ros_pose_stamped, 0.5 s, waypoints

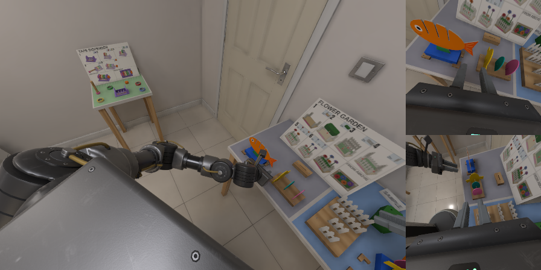R 473 -329 273, 37 66 -66, 87 -49 0, 20. L 548 -18 127, 71 -32 -62, -40 -92 3, 30. Camera 116 42 742, 56 36 -75, 54 -84 0
right_pose: {position: {x: 0.4733, y: -0.3289, z: 0.2731}, orientation: {x: -0.785, y: -0.461, z: -0.358, w: 0.209}}
right_gripper: {position: 0.0198}
left_pose: {position: {x: 0.5480, y: -0.0175, z: 0.1269}, orientation: {x: 0.883, y: -0.177, z: 0.424, w: 0.099}}
left_gripper: {position: 0.0302}

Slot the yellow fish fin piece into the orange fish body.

right_pose: {position: {x: 0.4734, y: -0.3287, z: 0.2733}, orientation: {x: -0.786, y: -0.460, z: -0.357, w: 0.208}}
left_pose: {position: {x: 0.5604, y: -0.0776, z: 0.0976}, orientation: {x: 0.880, y: -0.230, z: 0.402, w: 0.106}}
